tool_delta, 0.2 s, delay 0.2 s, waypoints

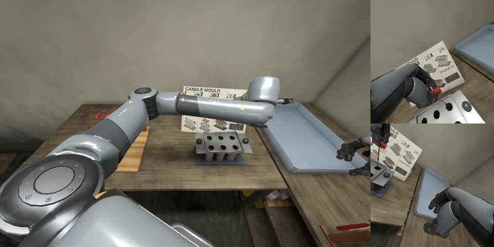R 499 349 180, 0 100 -2, 33 1 94, 34, tips 17 22 123, 26 72 125, 6 72 124, -13 40 66. L 252 368 412, 11 99 2, 0 2 -100, 8, tips 17 -36 123, 25 -61 125, 6 -60 124, -14 -43 56. Base. Head 27 45. Camera 644, 0 70 71, 100 0 0

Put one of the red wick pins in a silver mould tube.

R500500500500500500501t500499500i500500500r500499500 L492502552501500500492t501491497i500505499m500503499r500500500 B500500500
